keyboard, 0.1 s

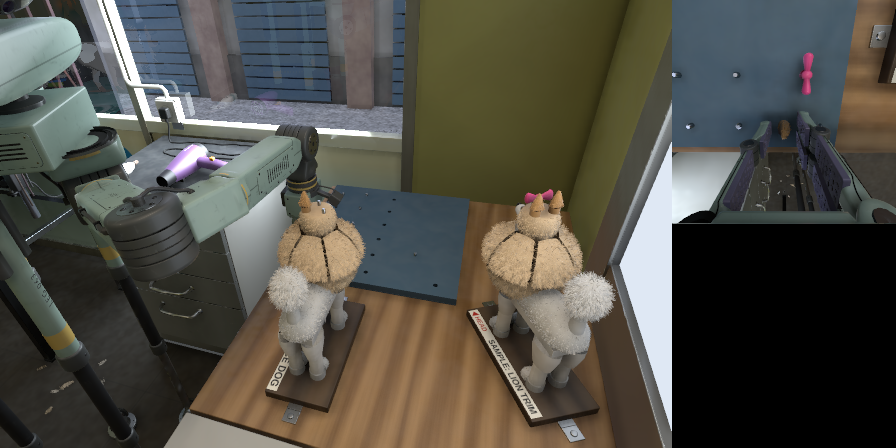R -98 586 767, 0 100 -1, -31 0 -95, 32. Base. Camera 631, -4 57 82, 100 7 0

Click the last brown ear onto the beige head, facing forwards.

-
